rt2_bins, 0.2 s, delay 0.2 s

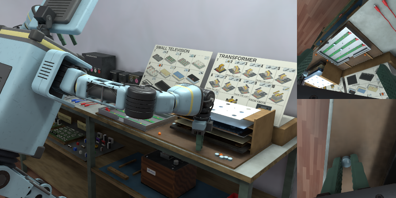R 446 -617 822, 0 0 -100, 93 38 0, 16. L 368 191 1174, 17 -45 -88, 86 50 -9, 110. Base. Camera -547 -1266 1353, 70 66 -28, 69 -72 3

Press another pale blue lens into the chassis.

0 130 162 133 128 128 128 235 128 128 128 128 128 128 0 128 128 128
